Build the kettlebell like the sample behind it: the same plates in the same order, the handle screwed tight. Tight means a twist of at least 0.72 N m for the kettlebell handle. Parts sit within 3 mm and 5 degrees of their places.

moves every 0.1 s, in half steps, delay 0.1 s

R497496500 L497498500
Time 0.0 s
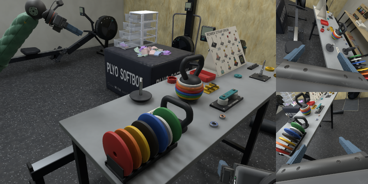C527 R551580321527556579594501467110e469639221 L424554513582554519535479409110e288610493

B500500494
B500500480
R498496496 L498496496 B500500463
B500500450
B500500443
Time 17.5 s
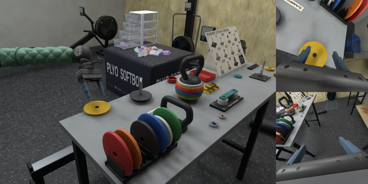C527 R543579262547556568582501443110e437639188 L447613460536570438441466427073e302586509

L477494521468484511500
L477498521468484511494
L477498521469486509500e478514496
L477496521468484511494
L479496520470484512500
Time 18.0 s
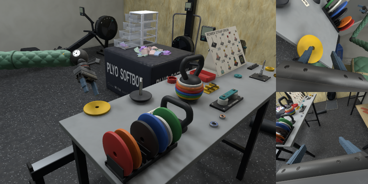C527 R543579262547556568582501443110e437639188 L441613466540553425457438434056e293589508

L479498522470484512494
L479496522468484511500
L479496522468484511494
L480496524469484509500
L480498524469484509495
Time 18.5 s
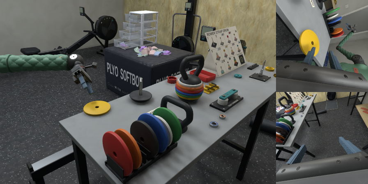C527 R543579262547556568582501443110e437639188 L436612472547534419474417450044e284593506

L479502520468484511500
L482506519468484511495
L485512518469486509500
L487518517469486509500
L491530513470484512500
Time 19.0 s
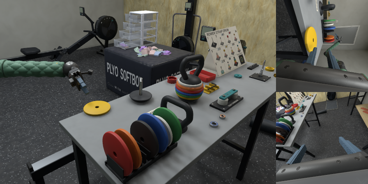C527 R543579262547556568582501443110e437639188 L432615478557514419489404476034e276598503

L495542509470484512500e487522491
L501550503471486508500
L504552500476488508497
L503540497484492507497
L499522497492494503500
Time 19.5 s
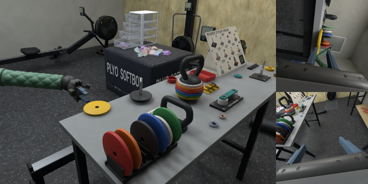C527 R543579262547556568582501443110e438639188 L432628478565501424500400498031e274605500

L499508497
L498504499498500499500
L498500499498500499500
hold
hold
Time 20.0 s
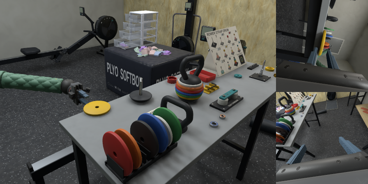C527 R543579262547556568582501443110e438639188 L432630478566500425500400500031e273607500

L505496491
L516496480
L522498472
L525498469
L525498469
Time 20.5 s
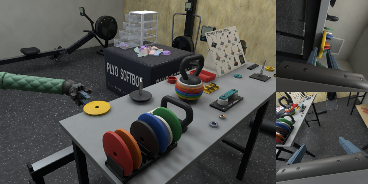C527 R543579262547556568582501443110e437639188 L437630472566500425500400500031e277609500

L524498471
L521496474
L514496482
L506498490
L500498496
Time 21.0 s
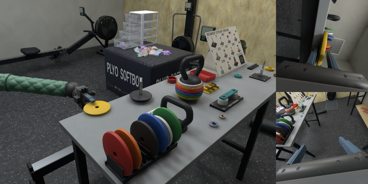C527 R543579262547556568582501443110e438639188 L443630466566500425500400500031e281611500

hold
L498496499500500500469
hold
L497498501
hold
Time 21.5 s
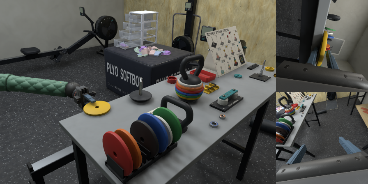C527 R543579262547556568582501443110e437639188 L443630466566500425500400500013e282611500

hold
hold
hold
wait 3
L497492501
hold
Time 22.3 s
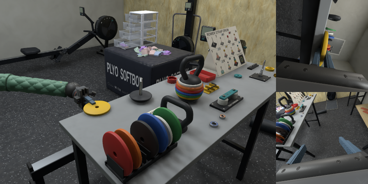C527 R543579262547556568582501443110e437639188 L443630466566501425501400500013e281610500

hold
L498494499499500497500
hold
L498490499
L498480499
L498466499497500497500
L498450499
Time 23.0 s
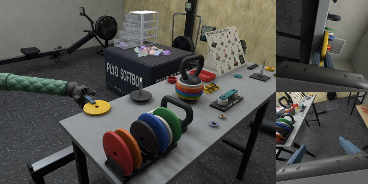C527 R543579262547556568582501443110e437639188 L443628466566502425501400499013e281609501

L496436499496500494500
L496418499494504493500e507476509
L496404499495506496500e512466513
L502394501497506497500
L507396505497508497500
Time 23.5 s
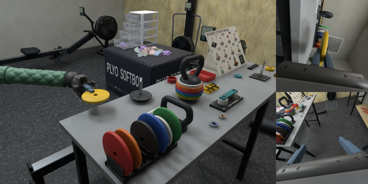C527 R543579262547556568582501443110e437639188 L443608466564500423500400500013e282600504

L530406516497510497500
L556428528497510497500
L576458538497508497500
L584480543497508497500
L587490546497510497500
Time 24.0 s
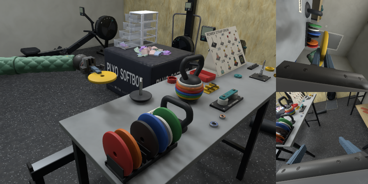C527 R543580262547556568582501443110e437639188 L456591473557500418499400500013e303596507

L588492545497508497500e618500494
L588492545496508499500e624494490
L588492545496508499500e629498481
R496496499 L588494545497508497500e635502473
L583494541497508497500
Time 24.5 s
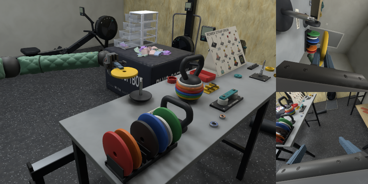C527 R543579262547556568582501443110e437639188 L481591486549500413500400500013e335594504

L570504536497506497500
L554512527497504497500
L527516515
L507510503
L496506500
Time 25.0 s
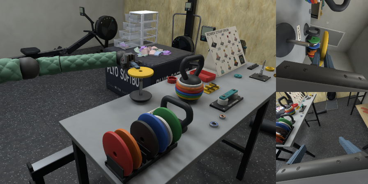C527 R543580262547556568582501443110e437639188 L496595494544500410499400499013e353594498

L496500500496500499500
L498496499
L499494497494500498500
hold
hold
